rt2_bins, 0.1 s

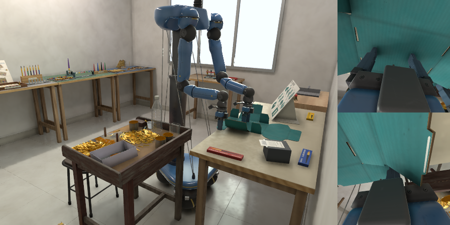R 369 -241 13, 0 -1 -100, 0 -100 1, 0. L 478 -20 15, 0 0 -100, 1 -100 0, 90. Base. Camera 906 -1682 596, -53 79 -30, 83 56 2

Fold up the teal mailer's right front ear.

0 128 129 134 128 128 128 255 128 128 128 128 128 128 10 128 128 128
